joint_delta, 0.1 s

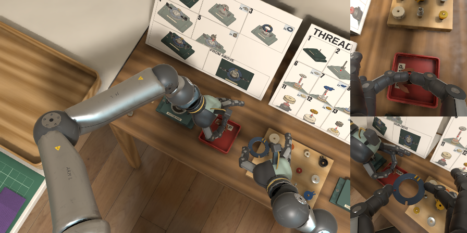R joints 7 -2 -20 126 -61 -78 143, 505 40 165, 64 42 -64, 55 -83 1, 51, tips 0 -35 145, 23 78 145, 0 34 146, -23 78 145. L joints 63 49 -77 90 -57 9 123, 563 151 50, 7 -59 -80, -99 1 -10, 0, tips 0 11 129, 23 -83 143, 0 -7 131, -23 -83 143. Torso joints 746. Camera 158 120 1271, 29 14 -95, 40 -91 -1

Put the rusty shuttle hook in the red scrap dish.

R500500500500500500500485t500511498i500500500m500483497r500501500 L493497498491506499492500t500497498i500500500m500506497r500500500
